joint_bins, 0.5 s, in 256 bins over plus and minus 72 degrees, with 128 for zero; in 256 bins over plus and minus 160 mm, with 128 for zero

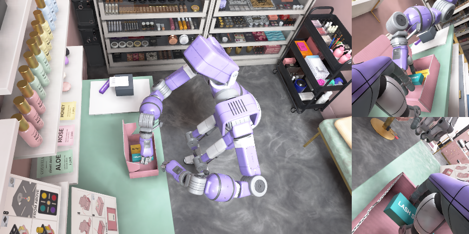R joints 76 4 -56 89 50 -74 -27, 488 150 899, 22 -2 -98, 6 100 -1, 35, tips 15 20 124, 21 70 126, 4 70 125, -13 68 122. L joints 13 61 24 119 105 -73 -45, 390 286 979, 12 -22 -97, -46 85 -26, 30, tips 15 -25 124, 21 -69 125, 4 -70 125, -13 -70 122. Torso joints 430. Base. Camera 593 701 2180, -22 -49 -84, -96 28 8

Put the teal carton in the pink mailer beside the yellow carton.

121 127 124 118 125 140 121 55 128 128 128 128 128 128 128 128 128 128 128 128 128 128 128 128 128 128 128 80 128 128 128 128 128 128 128 128 128 128 128 128 128 128 128 128
